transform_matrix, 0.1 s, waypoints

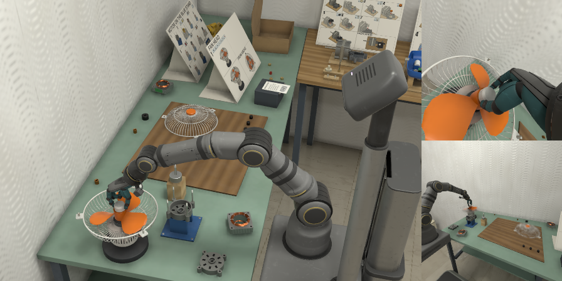R 636 70 182, -1 1 -100, 100 1 -1, 14, tips 13 21 104, 13 59 105, 6 36 55. Base. Camera 58 1155 1297, 21 -78 -59, -97 -25 -1
matrix: -0.014 1.000 -0.007 0.636 1.000 0.014 0.011 0.070 0.012 -0.007 -1.000 0.182; gripper: 0.014; thumb: 0.013 0.021 0.104; index: 0.013 0.059 0.105; middle: 0.006 0.036 0.055
base: 0.000 0.000 0.000

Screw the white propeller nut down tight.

matrix: 0.331 0.944 -0.003 0.636 0.944 -0.331 0.004 0.070 0.003 -0.004 -1.000 0.182; gripper: 0.000; thumb: 0.014 0.033 0.101; index: 0.014 0.045 0.102
base: 0.000 0.001 0.000
